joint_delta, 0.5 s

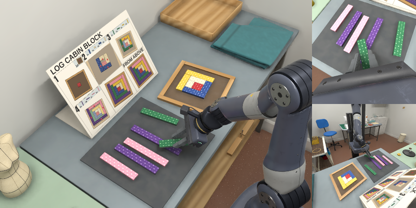R joints 18 17 123 -112 -32 -122, 437 -3 59, 52 36 -78, 69 -71 14, 26. Torso joints 398. Base. Camera 9 586 1083, 43 -49 -75, -76 -64 -2

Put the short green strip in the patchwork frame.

R517500500606622552474 B500500500
